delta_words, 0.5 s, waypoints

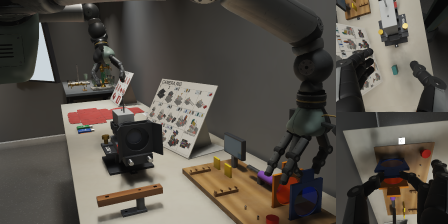R 305 290 655, 0 100 0, -94 0 -35, 28, tips 0 -24 144, 23 86 141, 0 22 146, -23 89 140. L -246 127 1267, 24 88 -41, -97 21 -12, 80, tips 0 49 145, 23 -48 147, 0 -48 147, -23 -48 147. Base. Camera 406, -1 21 98, 100 5 0

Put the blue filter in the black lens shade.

R left 5 up 33 tipaway 1 close 15t500540476i500492504m500444455r500490505 L left 1 away 1 open 1t500501500i500500500m500500500r500500500 B500500500
